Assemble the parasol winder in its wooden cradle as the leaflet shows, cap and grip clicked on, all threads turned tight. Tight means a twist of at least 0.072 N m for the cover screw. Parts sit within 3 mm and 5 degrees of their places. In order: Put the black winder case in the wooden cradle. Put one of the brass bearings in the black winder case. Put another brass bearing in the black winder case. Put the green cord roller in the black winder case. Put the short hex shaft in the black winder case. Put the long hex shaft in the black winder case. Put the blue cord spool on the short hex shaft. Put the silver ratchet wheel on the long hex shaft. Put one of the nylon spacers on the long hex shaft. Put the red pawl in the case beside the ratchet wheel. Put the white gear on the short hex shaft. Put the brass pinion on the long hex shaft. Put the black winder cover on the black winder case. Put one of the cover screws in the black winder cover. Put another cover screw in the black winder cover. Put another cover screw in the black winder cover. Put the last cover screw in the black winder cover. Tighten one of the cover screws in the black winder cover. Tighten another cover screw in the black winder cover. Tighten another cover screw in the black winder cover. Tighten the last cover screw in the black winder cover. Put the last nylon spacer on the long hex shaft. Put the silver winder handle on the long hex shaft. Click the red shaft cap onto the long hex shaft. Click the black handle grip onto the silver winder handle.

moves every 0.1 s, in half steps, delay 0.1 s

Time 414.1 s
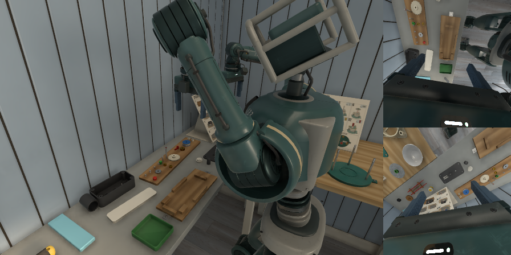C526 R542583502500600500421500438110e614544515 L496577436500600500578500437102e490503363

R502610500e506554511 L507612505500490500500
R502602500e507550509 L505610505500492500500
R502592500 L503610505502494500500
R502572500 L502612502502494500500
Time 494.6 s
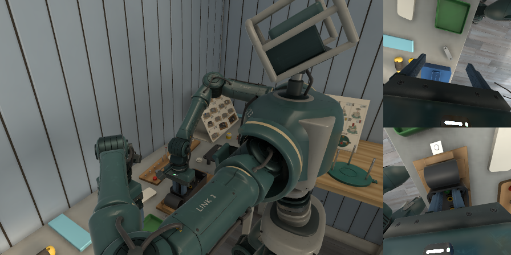C526 R485652417500600500416500555020e518556470 L452619358500600500584500446098e480566288

R500496500
R500474500
R500446502
R496418510500502500500
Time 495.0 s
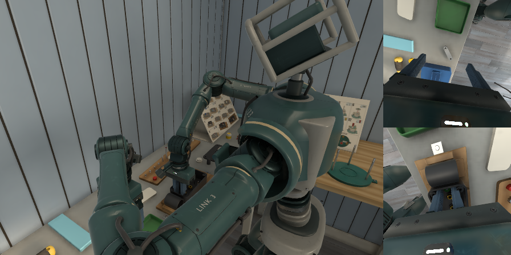C526 R485649417500600500416500555020e518555471 L452619358500600500584500446098e480566288

R492404523500504500500
R485416554500510498500
R476440583500514498500
R470470600500518500500
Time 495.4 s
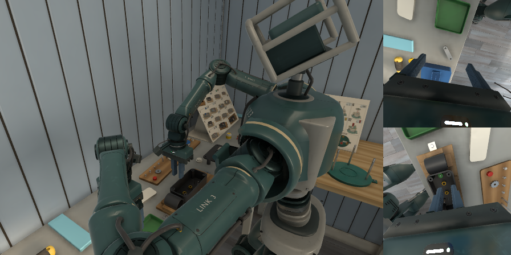C526 R483631425500600500419500559020e524545477 L452619358500600500584500446098e480566288

R466490610500520500500
R466500612500520498500
R466502610500520500500
R468502612502520500500e525508534
